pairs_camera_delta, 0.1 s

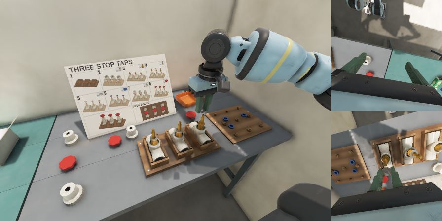R 131 -8 476, 0 78 63, -92 24 -30, 22. L -320 190 167, 0 78 62, -93 23 -29, 110. Base. Camera 1248, 0 -78 -62

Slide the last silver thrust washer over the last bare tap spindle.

R: position x=+2 y=+3 z=-2 rotation rx=-0.3 ry=+0.0 rz=+0.0 grip=-22 | base forward=+0 left=+0 turn_left=+0.0
